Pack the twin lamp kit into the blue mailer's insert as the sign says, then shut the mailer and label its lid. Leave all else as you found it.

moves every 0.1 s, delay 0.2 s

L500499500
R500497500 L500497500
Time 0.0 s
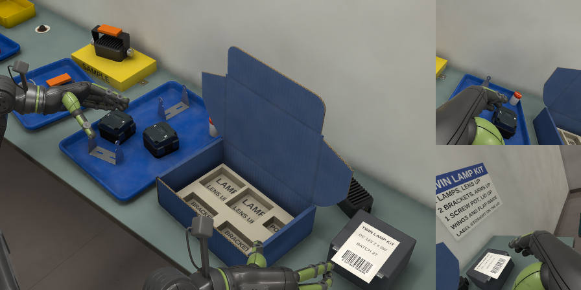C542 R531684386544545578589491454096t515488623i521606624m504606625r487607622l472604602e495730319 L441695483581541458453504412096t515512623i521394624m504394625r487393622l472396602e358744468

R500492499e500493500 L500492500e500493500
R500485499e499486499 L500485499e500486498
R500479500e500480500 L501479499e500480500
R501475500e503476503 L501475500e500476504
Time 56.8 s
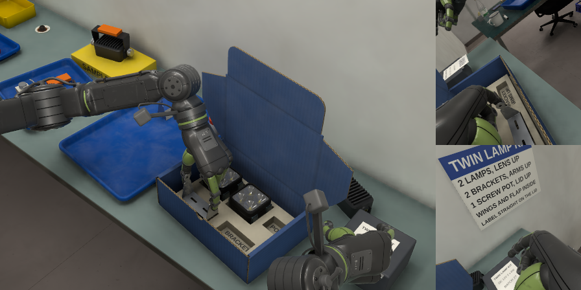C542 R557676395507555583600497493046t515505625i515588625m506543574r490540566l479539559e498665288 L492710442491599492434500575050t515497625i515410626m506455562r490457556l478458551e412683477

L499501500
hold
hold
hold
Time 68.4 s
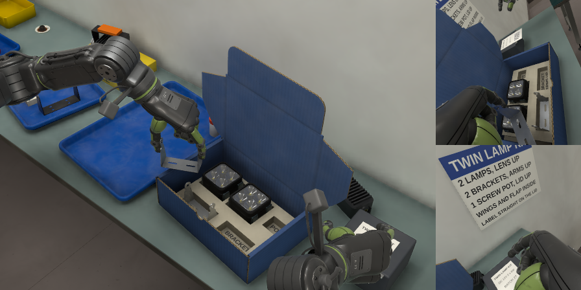C542 R557676396507555583600497493046t515505625i515588625m506543574r490540566l479539559e498665288 L485691449504600505405502532049t515497625i515409625m506456563r490458556l478458551e402675485

L527499467501518500500
L527500467501518500500
L527500468502517500500
L524505472501515500500
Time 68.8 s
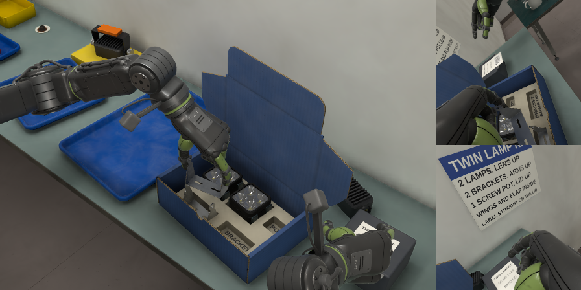C542 R557676395507555583600497493046t515505625i515588625m506543574r490540566l479539559e498665288 L498691434505600505417501556049t515497625i515409625m506456563r490458556l478458551e419674477

L518513479501511500500
L510522487500507500500
L504529494500504500500
L500529499
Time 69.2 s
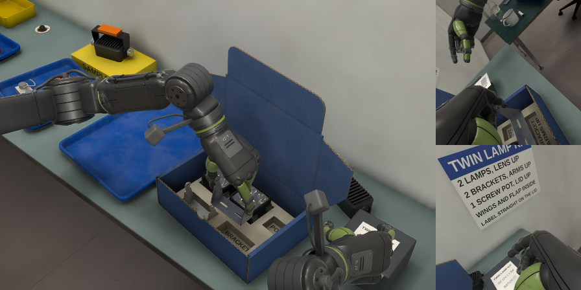C542 R557676395507555583600497493046t515505625i515588625m506543574r490540566l479539559e498665288 L508696423505600506430499572049t515497625i515409625m506456563r490458556l478458551e428675469

L499521501
L498511501
L498504500
Lt499485500i502515500r499499500
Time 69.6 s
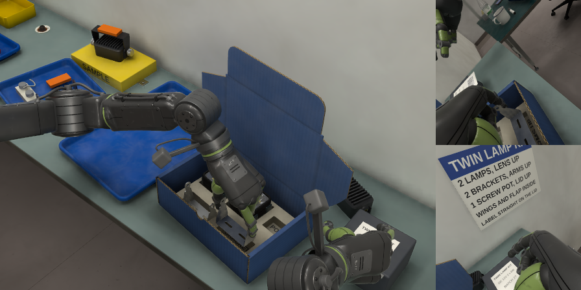C542 R557676395507555583600497493046t515505625i515588625m506543574r490540566l479539559e498665288 L509707422505600506432499573049t515497625i515409625m506456563r490458556l478458551e427680468

hold
hold
hold
hold
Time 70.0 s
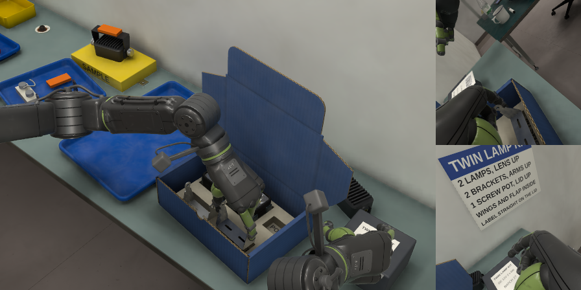C542 R557676395507555583600497493046t515505625i515588625m506543574r490540566l479539559e498665288 L508708422505600506432499573049t514497624i516409625m506456563r490457556l478458551e426680468

L499498502
Lt502485500i500515500
hold
L498499500
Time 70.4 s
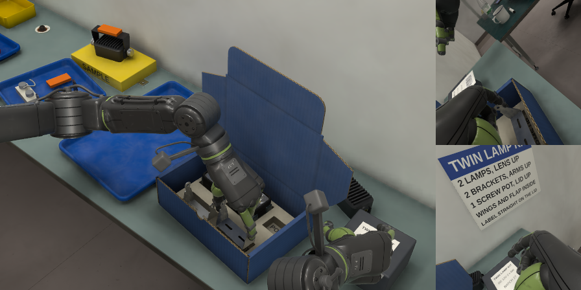C542 R557676395507555583600497493046t515505625i515588625m506543574r490540566l479539559e498665288 L509708423505600506432499573049t514496624i516409625m506456563r489457556l478458551e426680468

hold
hold
L499499500500500499500
L498500500
L498501499500499499500
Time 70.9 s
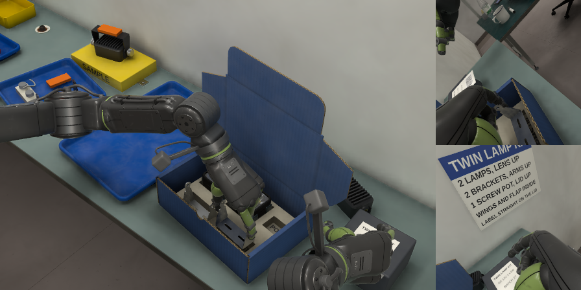C542 R557676395507555583600497493046t515505625i515588625m506543574r490540566l479539559e498665288 L508708423505600506432499573049t514497624i516409625m506456563r489457556l478458551e426680468

L498502498501499498500
L498503499
L498503499
L498503500
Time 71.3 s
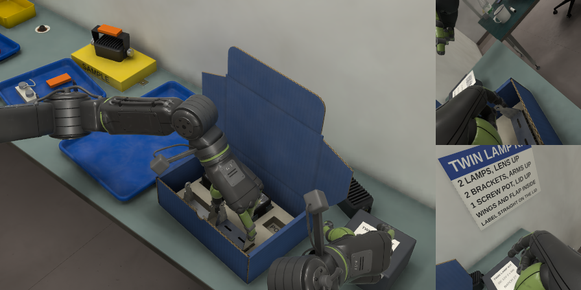C542 R557676395507555583600497493046t515505625i515588625m506543574r490540566l479539559e498665288 L508709422508599507431500572049t514497624i516409625m506456563r489457556l478458551e425681468

L499503500
L499503500
L499502500t502485500i500515500
hold
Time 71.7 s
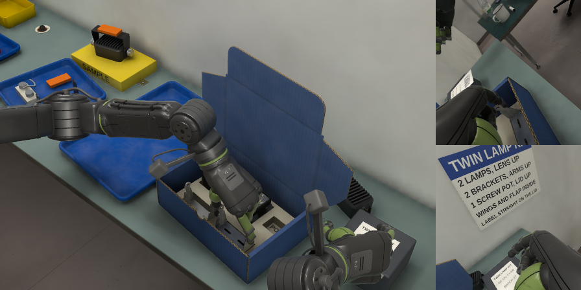C542 R557676395507555583600497493046t515505625i515588625m506543574r490540566l479539559e498665288 L508711422508599507431500572049t514497624i516409625m506456563r489457556l478458551e425682468

hold
hold
L499500500
L499502500
